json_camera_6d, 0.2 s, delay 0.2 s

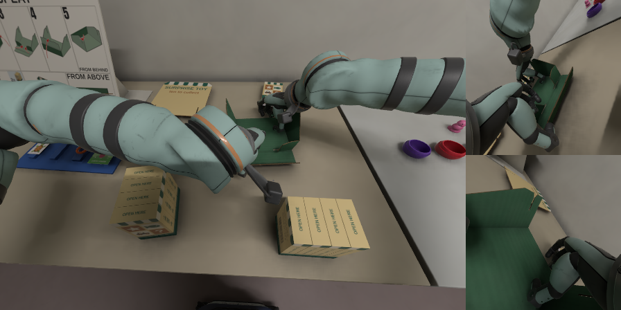R 99 -90 474, -4 58 82, -47 -73 49, 30, tips 12 10 91, 13 68 91, 6 37 63. L 42 10 369, 8 50 86, -43 80 -42, 29, tips 12 -11 90, 13 -69 91, 5 -37 62. Base. Head 3 29. Camera 326, -2 -61 -79
{"right": {"position": [0.099, -0.090, 0.474], "rotation": [-0.880, 0.367, -0.301, -0.473, -0.730, 0.493], "gripper": 0.030, "thumb": [0.012, 0.010, 0.091], "index": [0.013, 0.068, 0.091], "middle": [0.006, 0.037, 0.063]}, "left": {"position": [0.042, 0.010, 0.369], "rotation": [0.900, 0.338, -0.275, -0.429, 0.798, -0.423], "gripper": 0.029, "thumb": [0.012, -0.011, 0.090], "index": [0.013, -0.069, 0.091], "middle": [0.005, -0.037, 0.062]}, "base": [0.000, 0.000, 0.000], "head": [0.049, 0.498]}

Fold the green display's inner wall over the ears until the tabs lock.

{"right": {"position": [0.099, -0.083, 0.483], "rotation": [-0.881, 0.363, -0.303, -0.470, -0.735, 0.488], "gripper": 0.035, "thumb": [0.016, 0.005, 0.091], "index": [0.013, 0.069, 0.091], "middle": [0.006, 0.037, 0.063]}, "left": {"position": [0.061, 0.018, 0.390], "rotation": [0.831, 0.432, -0.350, -0.548, 0.740, -0.389], "gripper": 0.030, "thumb": [0.013, -0.009, 0.090], "index": [0.013, -0.069, 0.091], "middle": [0.005, -0.037, 0.063]}, "base": [0.000, 0.000, 0.000], "head": [0.050, 0.498]}
